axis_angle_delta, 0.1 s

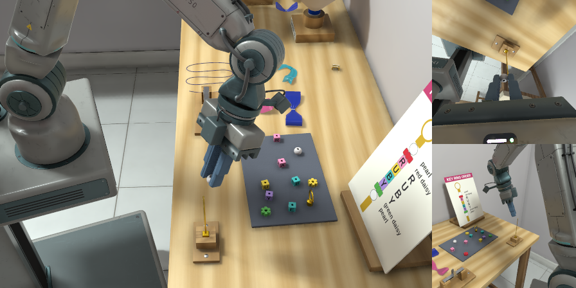R 328 -336 170, -38 -10 -92, 27 -96 0, 16. Camera 166 -871 798, 21 68 -70, 95 -32 -2

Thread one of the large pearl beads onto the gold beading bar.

position: -1.6 -1.4 0.1; rotation: -0.65 0.68 0.33 0.2; gripper: 0.0
